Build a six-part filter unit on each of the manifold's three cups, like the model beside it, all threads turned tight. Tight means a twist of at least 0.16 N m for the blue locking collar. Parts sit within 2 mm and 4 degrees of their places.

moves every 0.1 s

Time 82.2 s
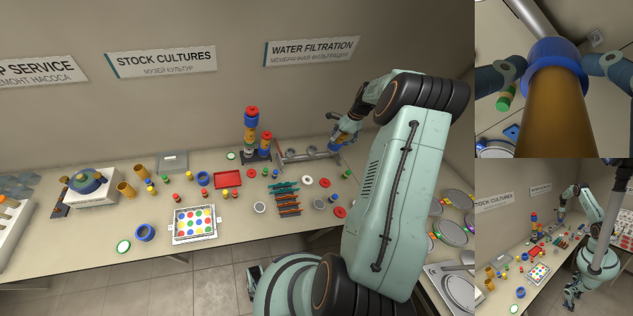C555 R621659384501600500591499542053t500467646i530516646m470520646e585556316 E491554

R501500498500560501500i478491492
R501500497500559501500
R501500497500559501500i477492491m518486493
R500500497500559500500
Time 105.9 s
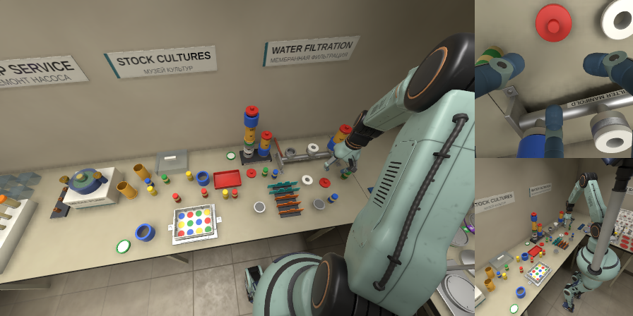C555 R608664351500600500424500565058t500463647i532518646m468519647e579536303 E491554

B500510500
B500517499
B500524499
B500529500
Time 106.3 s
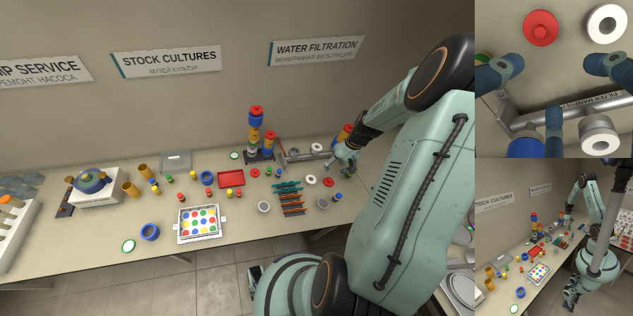C555 R608664351500600500424500565058t500463647i532518646m468519647e577536302 E491554

B500532500
B501533499
B501532499
B500531499
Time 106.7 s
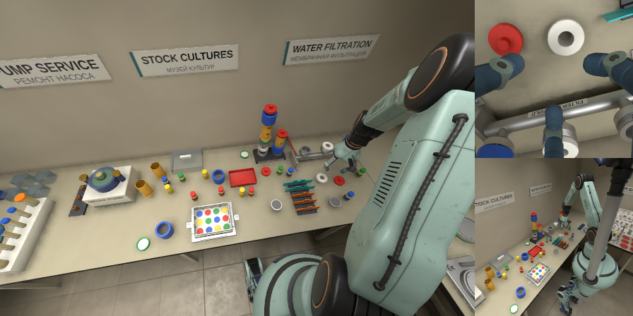C555 R608664351501600500424500565058t500463647i532518646m468519647e579536303 E491554

B500527500
B500523500
B500517500
B500509499
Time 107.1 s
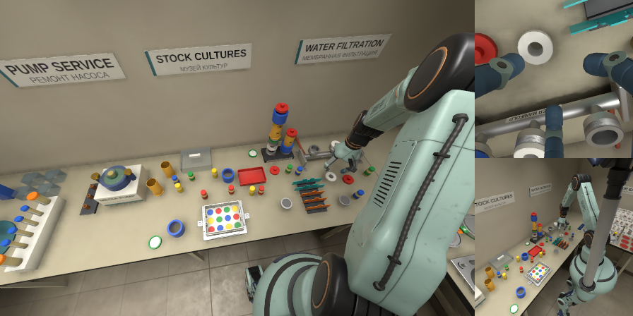C555 R609664351501600500424500565058t500463647i532518646m468519647e579536303 E491554

hold
hold
hold
hold
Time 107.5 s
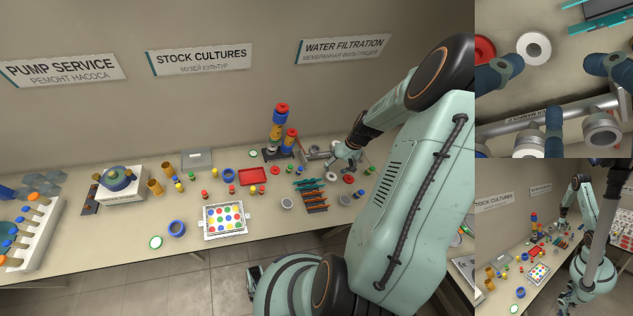C555 R608664351500600500424500565058t500463647i532518646m468519647e579536303 E491554

hold
hold
hold
R501493498
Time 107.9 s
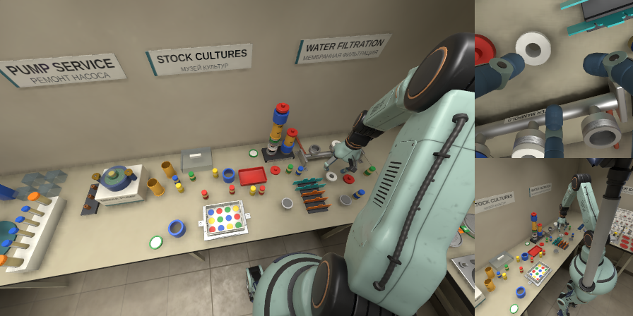C555 R608664351500600500424500565058t500463647i532518646m468519647e579536303 E491554

R503487494
R508492483500499500500
R514503471500498500500
R518516463500496500500
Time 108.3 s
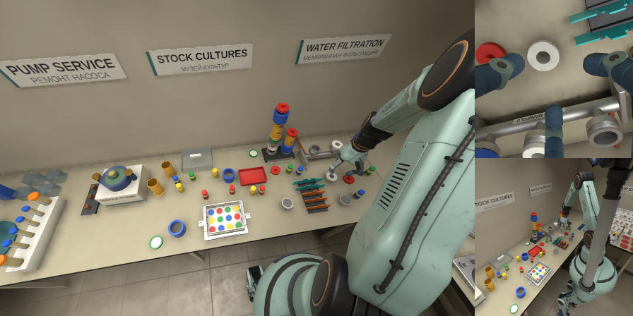C555 R611661346501600501423500564058t500463647i532518646m468519647e580532298 E491554

R520526460500494500500
R520529461499494500500
R518528464499494499500
R513526473500496499500
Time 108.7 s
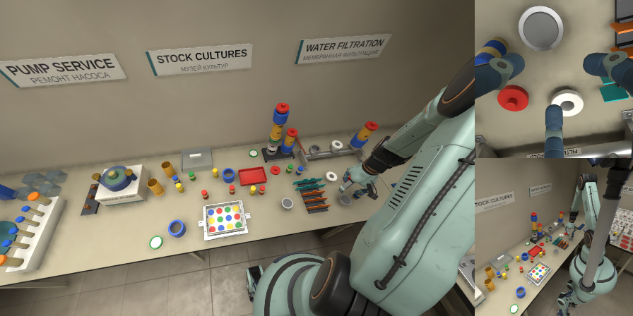C555 R620673327500600500418500557058t500463647i532518646m468519647e589536297 E491554

R508524482500498500500
R504518491499499500500
R502511497
R500505500
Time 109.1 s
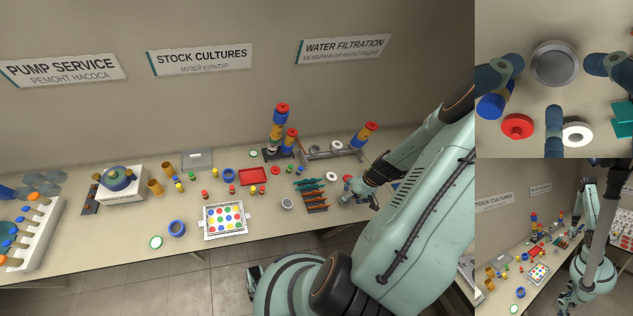C555 R622681322500600500416500555058t500463647i532518646m468519647e594540298 E491554

hold
R500500500
hold
R500501500
R500506499
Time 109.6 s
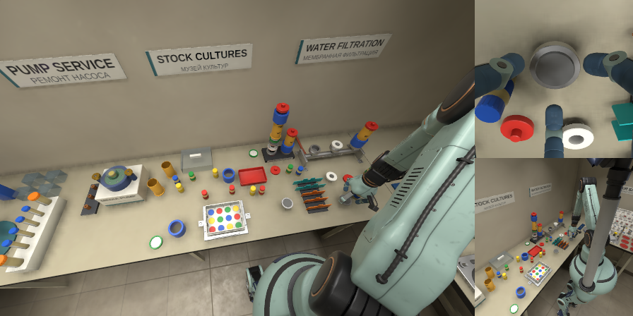C555 R622682323500600500416500555058t500463647i532518646m468519647e594541299 E491554

R500510499
R500512499
R500510500t500505500i496498501m505497500
R500507500i491495501m509495500
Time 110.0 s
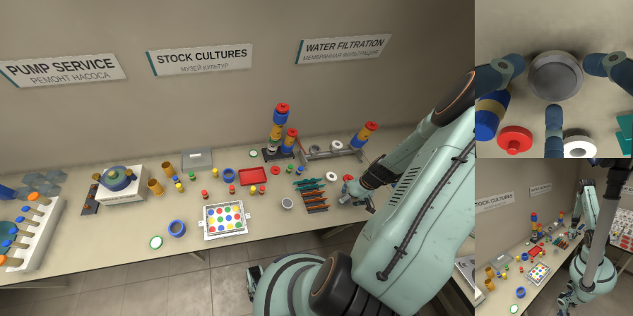C555 R622687322500600500416500555054t500466647i531518647m470518647e596544301 E491554

R500504500t500505500m504497500
Rt500505500i499500500m504497500
Rt500503499i497498498m503498499
Rt500506498i494496497m508496497
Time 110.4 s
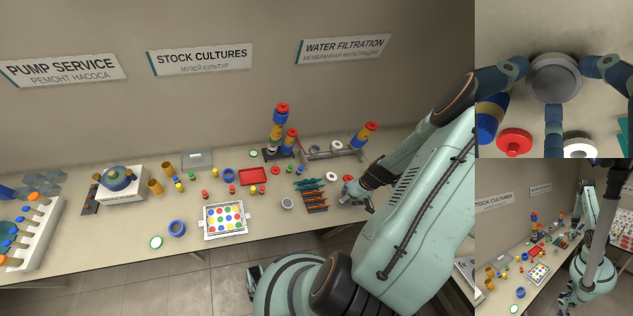C555 R622687322500600500416500555048t500468647i528516647m473516647e597545301 E491554

Rt500508497i488492496m512493496
Rt500509497i487492495m513493495
hold
R500499500i488493496m512493496
R500493500t500509497
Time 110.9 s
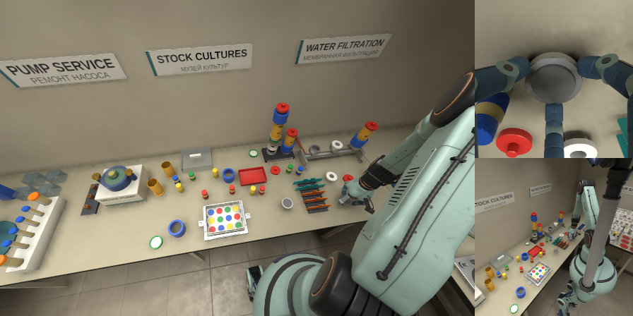C555 R622687322500600500416500555046t500469647i527515647m474515646e597545301 E491554

R500485501
R500475507
R500468514500501500500
R500464524501503500500
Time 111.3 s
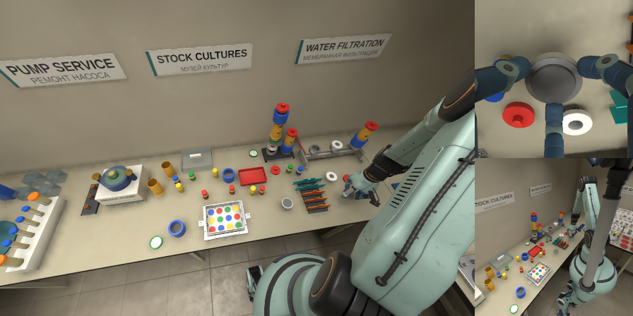C555 R622678325500600500417500555046t500469646i527515647m474515647e592538298 E491554

R500463532501506500500
R500464537500507500500
R501465540500508500500
R501467540500509501500
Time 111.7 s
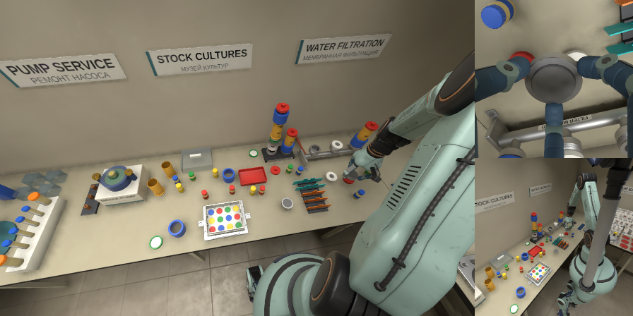C555 R623662340501600500423501564046t500469646i527515647m474515647e586534297 E491554

R501468541500510501500
R501471542500510500500
R501472544501510500500
R501475545501510500500
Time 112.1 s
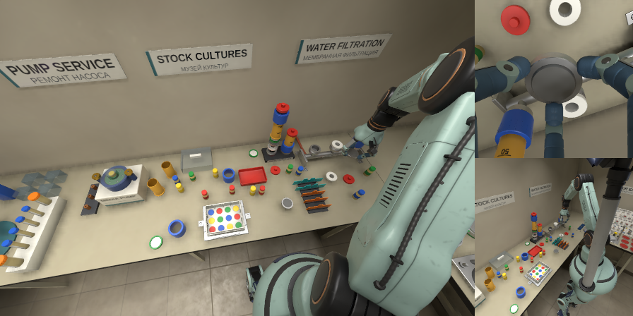C555 R623647361501600500435500576046t500469646i527515647m474515647e583536300 E491554

R501480546500509500500
R501491545500507501500
R500501543501506501500
R501510533501504500500
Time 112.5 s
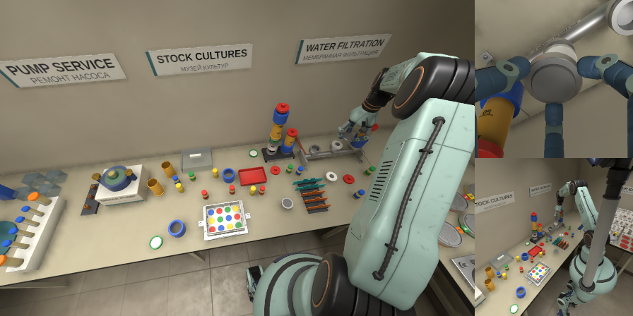C555 R624644378500600499443500582046t500469646i527515647m474515647e585546309 E491554

R500515523501502500500
R500514512501501500500
R500510504
R501504501
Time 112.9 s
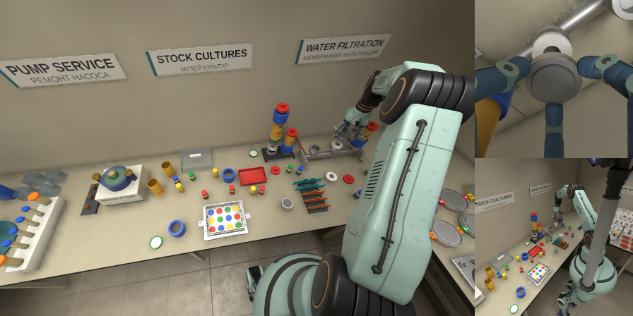C555 R624650384500600500445500583046t500469646i527515647m474515647e586553314 E491554

hold
hold
hold
R500505500
R501512500
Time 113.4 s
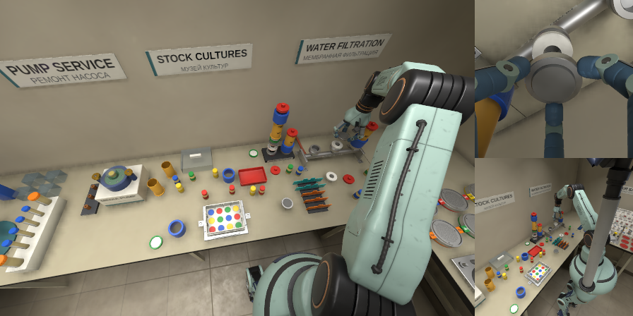C555 R624650384500600500444500583046t500469646i527515647m474515647e586554314 E491554

R501517500
R501519500
R500517500
R500513499
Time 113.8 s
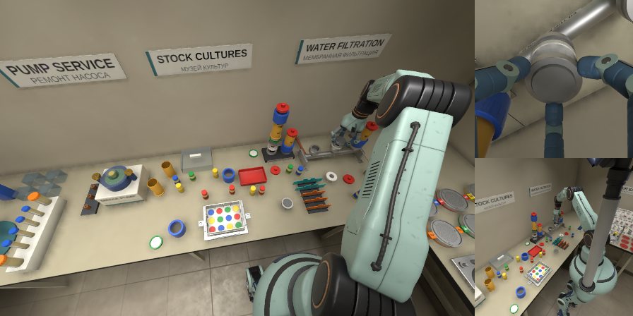C555 R624659384500600500444500583046t500469646i527515647m474515647e587558316 E491554

R500509500
R500508500i488494496m511492495
R500507500
R500505499
